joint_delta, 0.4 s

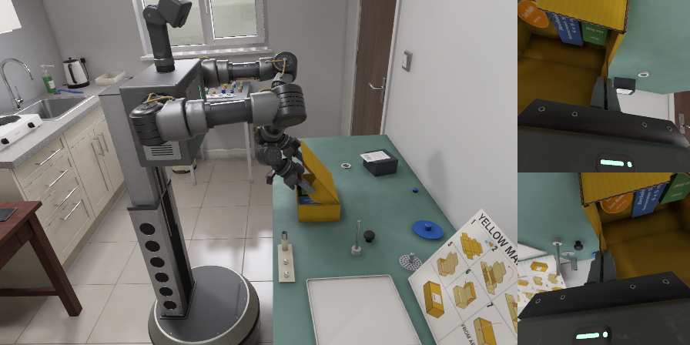R joints 95 -4 -131 115 -75 -51 36, 528 -79 143, 71 0 -71, -1 100 0, 2. L joints 94 6 -130 120 -75 -57 30, 528 136 143, 71 0 -70, 1 100 1, 2. Torso joints 811. Base. Camera 429 -1123 829, -7 86 -50, 100 5 -7

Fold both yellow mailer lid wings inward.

R499500500498501500498526 L501502502499504503494501 B500500500
